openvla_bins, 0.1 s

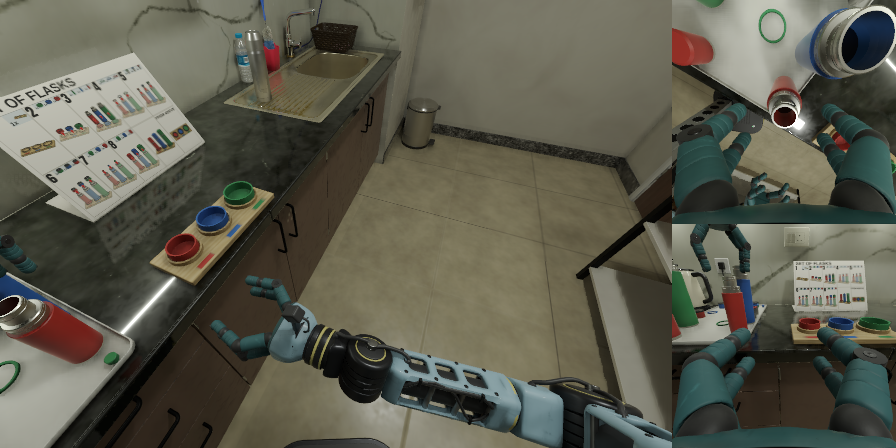R -160 141 454, -91 -30 27, 41 -67 62, 69, tips 19 -42 131, 19 43 132, -19 42 131, -19 -43 132. L -446 96 350, 0 67 74, -22 -72 65, 78, tips 19 47 131, 19 -47 131, -19 -47 131, -19 47 131. Base. Camera 1367, 0 -68 -74

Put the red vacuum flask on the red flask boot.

128 128 128 128 128 128 157 128 128 128 128 128 128 128 128 128 128 128 128 127 136 135 128 128 128 165 128 124 128 128 132 128 128 131 128 128 124 128 128 128 128
